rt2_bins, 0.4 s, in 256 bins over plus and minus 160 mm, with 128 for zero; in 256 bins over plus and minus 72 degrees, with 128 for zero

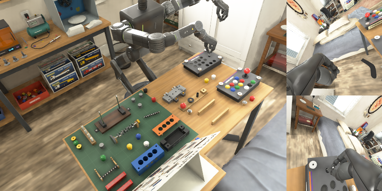R 479 215 889, 4 1 -100, 70 71 4, 0, tips 17 38 125, 17 56 126, 6 45 63, -10 43 56, -22 42 51. L 369 463 992, 0 -1 -100, -95 -30 0, 0, tips 12 -45 121, 24 -48 125, 6 -54 126, -10 -42 61, -22 -40 55. Base. Camera 1192 -866 1735, -59 40 -70, 63 77 -10

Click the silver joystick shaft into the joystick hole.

0 128 128 127 128 128 128 255 127 127 129 128 128 128 128 128 128 128 128 128 128 128 128 128 128 128 128 128 128 254 128 128 128 128 128 128 128 128 128 128 128 128 128 128 128 128 128 128
